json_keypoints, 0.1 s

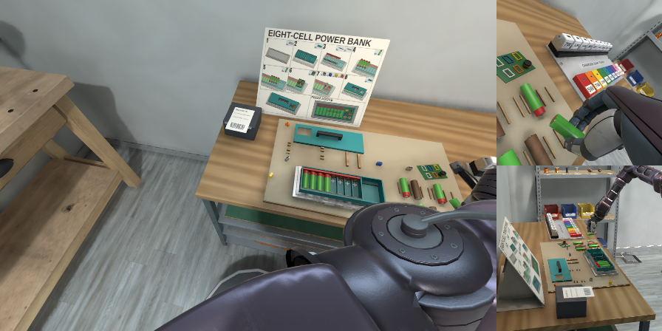R 30 -635 89, 0 -1 -100, -32 -95 1, 13, tips 12 25 104, 20 50 105, 6 51 105, -8 35 48, -18 34 44. Base. Camera 111 -36 614, 49 -25 -84, -46 -89 0
{"arm": {"points": [30.2, -633.7, 208.8, 35.1, -619.2, 88.6, 24.7, -650.4, 89.0], "thumb": [12.2, 24.9, 104.5], "index": [19.6, 49.9, 105.1], "middle": [5.9, 50.9, 105.3], "ring": [-8.1, 34.9, 48.5], "little": [-17.9, 34.5, 44.0]}, "base": [0.0, 0.0, 0.000]}

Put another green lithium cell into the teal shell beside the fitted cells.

{"arm": {"points": [55.4, -608.2, 209.2, 56.6, -599.5, 89.1, 56.4, -619.6, 89.3], "thumb": [14.3, 43.1, 98.3], "index": [18.8, 41.3, 102.3], "middle": [4.9, 43.0, 101.4], "ring": [-8.9, 35.6, 47.1], "little": [-17.7, 34.8, 42.8]}, "base": [0.0, 0.1, 0.000]}
